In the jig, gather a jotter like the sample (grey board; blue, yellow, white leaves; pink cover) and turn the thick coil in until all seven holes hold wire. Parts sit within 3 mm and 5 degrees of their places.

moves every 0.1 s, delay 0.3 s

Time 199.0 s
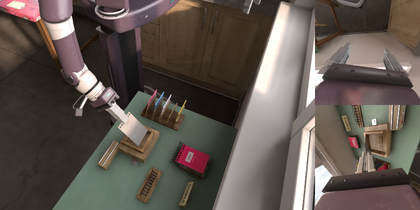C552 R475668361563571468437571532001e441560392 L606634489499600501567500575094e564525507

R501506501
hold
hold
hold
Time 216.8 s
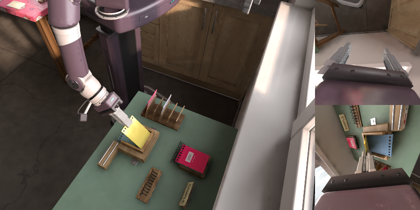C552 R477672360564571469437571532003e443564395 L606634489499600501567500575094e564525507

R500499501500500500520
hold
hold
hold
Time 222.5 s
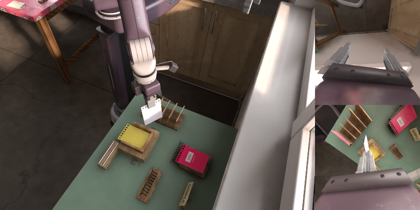C552 R493654369515599494520491402003e474539409 L606634489499600500567500575094e564525507

R484501495508549482500
R484504496511549480500
R484506495513549479500
R485507494514547478500
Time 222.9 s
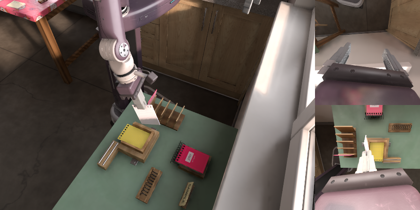C552 R487654367532594487455503411003e464541410 L606634489499600501567500575094e564525507

R485508495517546477500
R486510495520543476500e477519489 Le500499500
R486511495521542474500
R486512494522542473500
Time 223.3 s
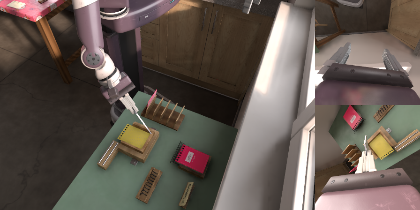C552 R481658364549584478415540465003e454547408 L606634489499600500567500575094e564525506

R488509496517532479500
R494504498508515490500
hold
hold
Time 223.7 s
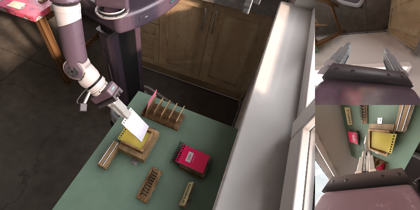C552 R475663361563571468437571531003e444556403 L606634489499600501567500575094e564525506

R500499502
hold
R500504501500500500500
R502513499
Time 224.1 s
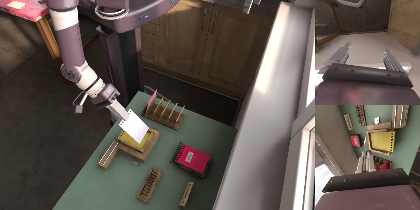C552 R475663361563571468437571532003e444557402 L606634489499600501567500575094e564525506

R503518499
R503518499
R502513500
hold
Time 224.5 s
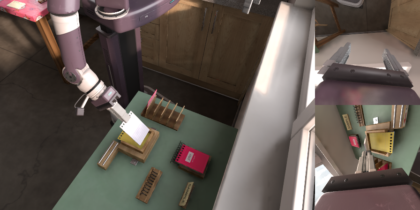C552 R476668361563571469437571532003e444561400 L606634489499600501567500575094e564525506

hold
hold
hold
R500499501500500500520
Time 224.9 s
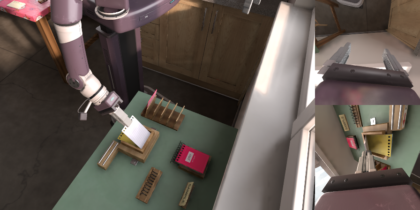C552 R476671360563571468437571532003e444564399 L606634489499600501567500575094e564525506

hold
hold
hold
R499500501
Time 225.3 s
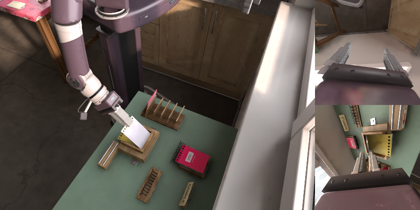C552 R477671360563571468437571532023e444564399 L606634489499600501567500575094e564525506

R497505502
R495511504
R492518505
R489523506500500500500
R489522506
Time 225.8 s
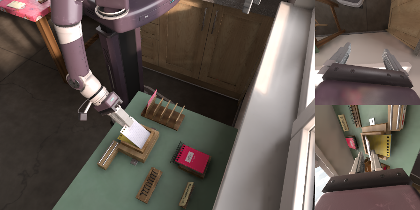C552 R475675361563571468437571532023e443567399 L606634489499600501567500575094e564525506

R491518505
R492512505
R492508505
R492504505
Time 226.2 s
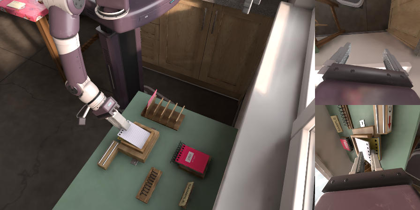C552 R472683363563571468437571532023e439575397 L606634489499600501567500575094e564525506

R493498505500499501500
R497485506499495502500
R503472508498487504500
R513470515495472509500
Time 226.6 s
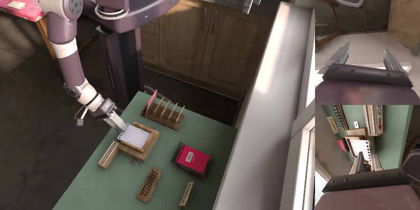C552 R468685365563571469436571532023e437577398 L606634489499600501567500575094e564525506

R520474521492458513500
R523479524489450513500
R523481523487446511500
R521483522486445508500e530481502
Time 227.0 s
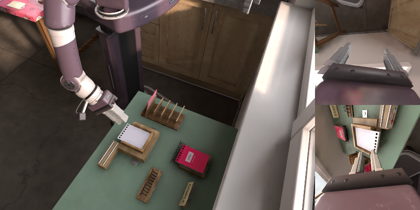C552 R474673371561579491421561491023e442564398 L606634489499600501567500575094e564525506

R519485522486445506500e530484504
R518489521485445505500e530486506
R518491519485446504500e531488509
R517493517484446504500
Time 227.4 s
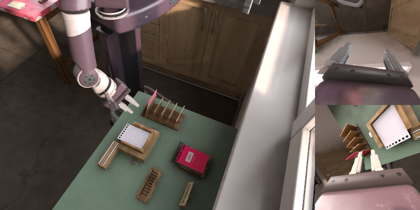C552 R482668380549586516444545431023e455555399 L606634489499600501567500575094e564525506

R516495516484447505500
R515497516486447507500
R515498515488447509500
R515500513489447511500
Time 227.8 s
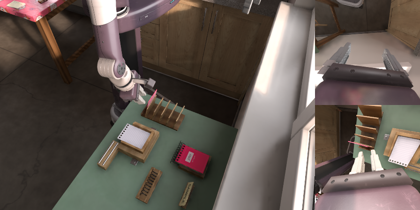C552 R489665387525594525513522403023e468549404 L606634489499600501567500575094e564525506

R513502512490451512500
R509506509493461510500
R504512507496475506500
R499519504498488503500
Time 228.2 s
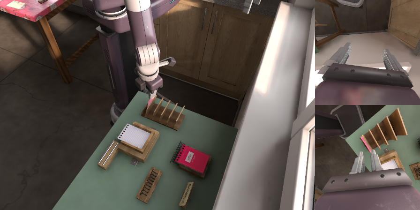C552 R495665392492599515576516437023e483547411 L606634489499600501567500575094e564525506

R496521503499496501500
R497513502
R498504501
hold
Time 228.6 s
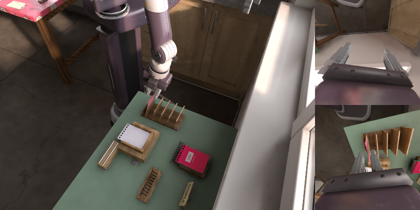C552 R496673394483598508588519456023e489552412 L606634489499600500567500575094e564524506

hold
R499499500500501500478
hold
hold
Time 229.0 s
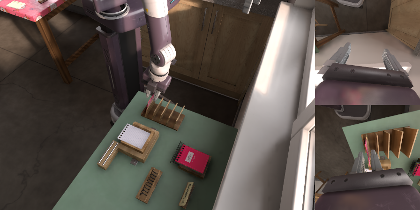C552 R496674395483598508588519456023e490553411 L606634489499600500567500575094e564524507

hold
R499496501500500499500
R498482500498500497500
R495467498497500495500
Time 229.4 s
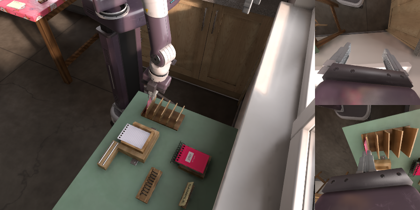C552 R496674394483598508587519455001e490553411 L606634489499600501567500575094e564525506

R491464491497500494500e477471513
R486469480498500495500e477480507
R482478468499502497500
R480485460499507498500
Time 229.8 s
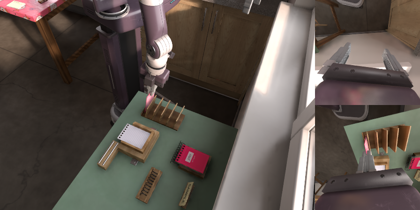C552 R494663393490599504588511455001e483543416 L606634489499600500567500575094e564524506

R482490467498522495500
R486492479497537491500
R489492487496547489500
R490493491496552487500
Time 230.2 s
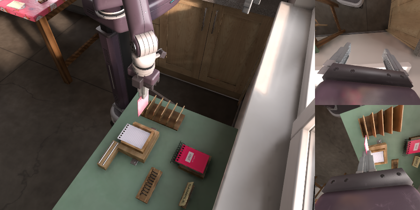C552 R486656377499600503577503436001e475541412 L606634489499600501567500575094e564525506

R491496492499553486500
R491498491502551484500
R492499490504551483500
R492500490506551482500
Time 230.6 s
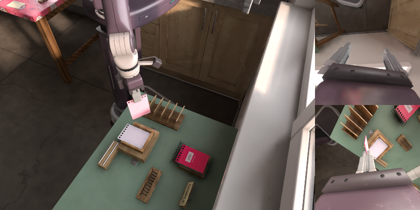C552 R483654374515599495520492402001e466539414 L606634489499600500567500575094e564524506

R492503491509550481500
R492505492512549479500e483515498 Le500499500
R493506491514547478500e483515495
R493507491515546477500e483516492 Le500500500
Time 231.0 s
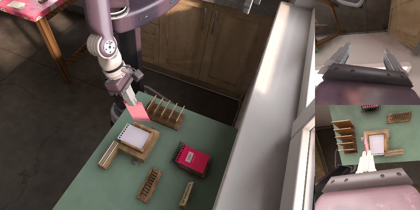C552 R479655369536592485439511421001e459542414 L606634489499600500567500575094e564525506

R493509491518545476500e482517486
R494510491520542475500e481519482
R494511490522542473500e480522482
R494511490521539475500e481523485
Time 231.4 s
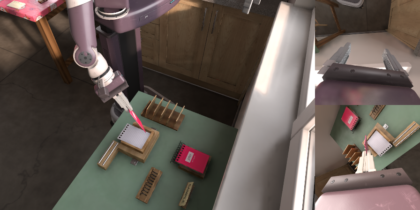C552 R477658365551583477415545474001e452548410 L606634489499600500567500575094e565524506

R496507494513524484500e489515492
hold
R500499501500501500500
R500498502
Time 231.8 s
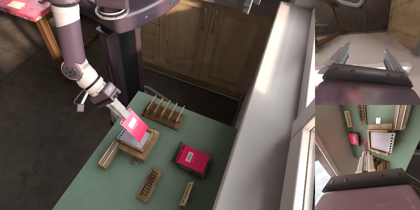C552 R475663361563571469437571532001e444557404 L606634489499600501567500575094e564525507

hold
R500501501
R501509499
R503516498
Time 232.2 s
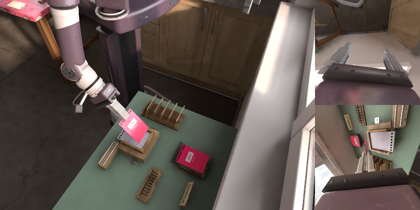C552 R475662361563571468437570532001e445557404 L606634489499600501567500575094e564525507

R503518499
R503516500
R501509500
R500502501
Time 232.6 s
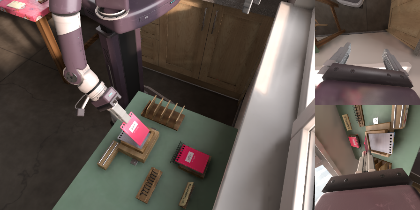C552 R476668360563571469437570532001e445562402 L606634489499600501567500575094e564525507

hold
hold
R500499501500500500521
hold
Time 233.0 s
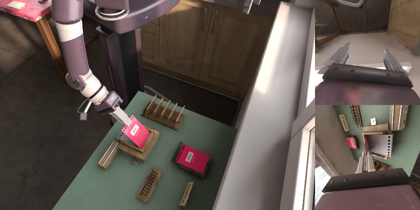C552 R477671360563571469437570532001e445564401 L606634489499600501567500575094e564525507

hold
R499498501
R498501502
R496507503
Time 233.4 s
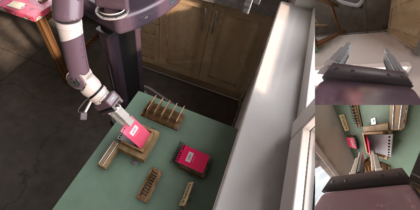C552 R477671360563571469436570532022e445564401 L606634489499600501567500575094e564525507

R493515505
R490522507
R489523506
R490519505
